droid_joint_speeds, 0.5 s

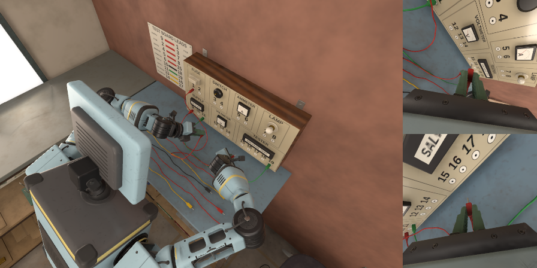R joints 125 33 -115 99 -129 50 -65, 645 -137 100, 68 13 -72, -29 -85 -43, 12. L joints 125 27 -89 112 52 -66 135, 566 -1 264, 73 -37 -58, 29 -60 74, 12. Torso joints 434. Base. Camera 113 -419 1099, 44 40 -81, 68 -74 0

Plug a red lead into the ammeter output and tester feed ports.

[-0.02, 0.03, -0.09, -0.31, 0.26, -0.71, -0.66, 1.00, -0.12, -0.21, 0.01, -0.46, -0.10, 0.51, -0.28, 1.00, -0.001, 0.000, 0.000, 0.000]
